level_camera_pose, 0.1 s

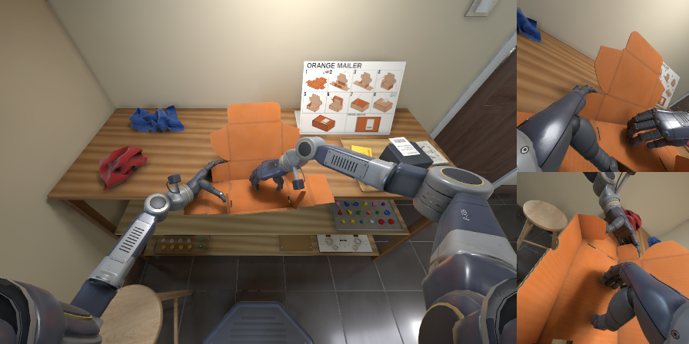R 31 595 419, -1 100 5, -99 -1 13, 61, tips 9 7 123, 22 81 125, 4 84 125, -13 85 121, -28 87 109. L -112 567 434, 93 34 16, 18 -3 -98, 96, tips 15 37 106, 21 -130 107, 4 -130 108, -13 -131 104, -31 -125 83. Base. Head 0 50. Camera 1411, 0 77 64, 100 0 0
R508649355499600505401499513061t500500500i500500500m500500500r500500500l500500500 L472642358593534516518497402096t500500500i500500500m500500500r500500500l500500500 B500500500 E500500

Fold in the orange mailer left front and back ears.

R509654354499600504401498513060t506503501i499504500 L474643356593535506506501400096
